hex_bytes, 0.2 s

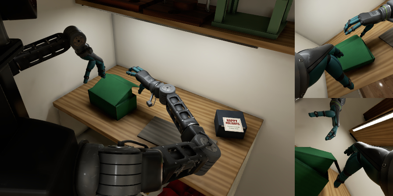R -65 639 994, -47 60 64, -47 -79 39, 96, tips 15 -12 123, 21 105 124, 4 106 125, -13 107 121. L -243 579 935, -11 97 -21, -54 -24 -81, 96, tips 15 12 123, 21 -103 125, 4 -106 125, -12 -107 122. Base. Camera 778, 0 60 80, 100 0 0

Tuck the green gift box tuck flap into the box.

80B87D892800800800008800800800800800800800800800800800800800800800800800800000800800800800800800800800800800800800800800800
